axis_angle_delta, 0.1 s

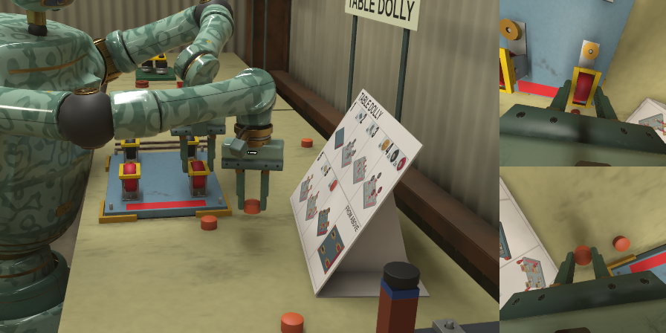R 629 -55 63, 0 0 -100, -97 -25 0, 30. L 470 51 81, 0 0 -100, 86 50 0, 42. Base. Camera 961 -1035 495, -31 89 -33, 94 33 2

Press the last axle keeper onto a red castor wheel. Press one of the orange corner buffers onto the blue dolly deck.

right position: 0.1 0.0 -0.1; rotation: 0.04 0.99 0.12 0.1; gripper: 0.0
left position: -0.1 0.1 -1.3; rotation: 0.31 0.95 0.03 0.3; gripper: 3.2
base: 0.0 0.0 0.0
